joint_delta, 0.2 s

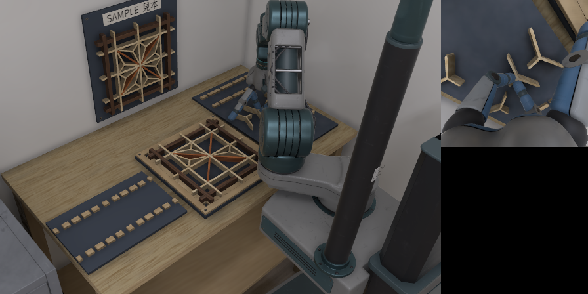R joints -40 76 39 92 0 49 -41, 538 -150 832, 0 0 -100, 100 8 0, 0, tips 0 -10 158, 129 0 133, 0 9 157, -126 0 136. Torso joints 560. Base. Camera -408 785 1759, 59 -49 -64, -60 -80 5

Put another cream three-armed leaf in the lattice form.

R499498471503504526510500t500507497i500500500m500487493r500500500 B500500500
